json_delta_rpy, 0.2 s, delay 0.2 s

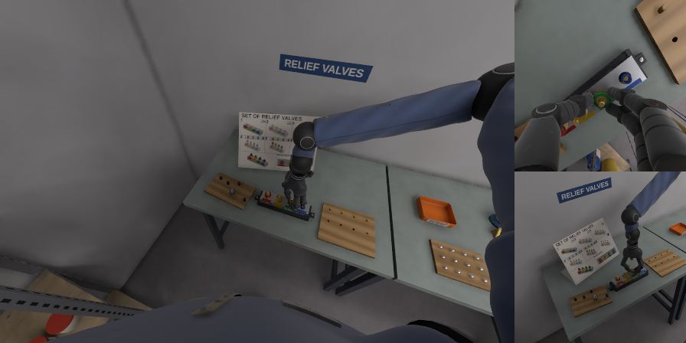R 603 -93 77, 1 0 -100, -83 -56 -1, 19, tips 0 -22 177, 15 20 178, -15 20 178. Base. Camera 135 4 822, 63 8 -77, 12 -99 0

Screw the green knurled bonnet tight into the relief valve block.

{"arm": {"position": {"x": 0.1, "y": -1.1, "z": -0.2}, "rotation": {"roll": 0.2, "pitch": 0.1, "yaw": -21.3}, "grip": 0.03}}
